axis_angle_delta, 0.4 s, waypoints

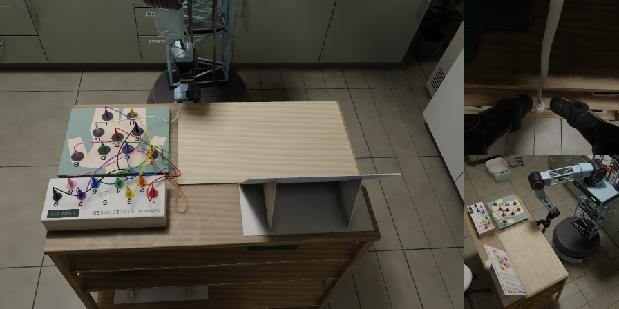R 533 -126 631, 65 -7 -76, -13 -99 -2, 19, tips 0 -23 176, 30 123 159, 0 20 178, -30 122 159. Base. Camera 1691 -246 1970, -58 16 -80, 19 98 6

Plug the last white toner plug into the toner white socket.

position: 0.3 0.0 -0.3; rotation: -0.03 0.99 0.13 0.2; gripper: 2.0; thumb: 0.0 0.1 0.0; index: 0.0 0.3 -0.2; middle: 0.0 0.0 0.0; ring: 0.0 0.3 -0.3
base: 0.0 0.0 0.0
